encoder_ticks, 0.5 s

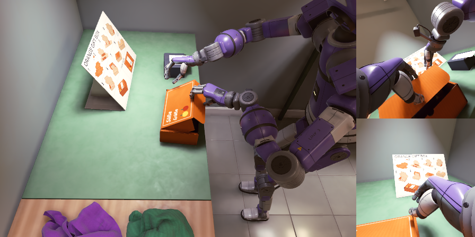R joints 65 40 -60 99 11 -54 100, 620 -118 951, 40 45 -80, 87 -45 18, 23, tips 15 28 124, 21 66 126, 4 66 126, -12 66 121. L joints 66 41 -80 123 -14 -56 80, 485 -2 963, 49 -28 -82, -77 29 -56, 50, tips 15 -14 125, 21 -78 126, 4 -80 126, -13 -80 122. Torso joints 479. Base. Camera 565 798 1773, 0 -64 -77, -100 -8 6
2791,2499,1367,3173,2178,1434,3189,23,15,28,124,21,66,126,4,66,126,-12,66,121,2804,2513,1137,3445,1883,1409,2961,50,15,-14,125,21,-78,126,4,-80,126,-13,-80,122,479,0,0,2048

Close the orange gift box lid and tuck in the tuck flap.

2960,2330,1249,2902,2413,1450,2905,23,15,28,124,21,66,126,4,66,126,-12,67,121,2806,2511,1136,3439,1891,1410,2959,50,15,-15,124,21,-80,125,3,-79,126,-13,-79,122,478,0,0,2048
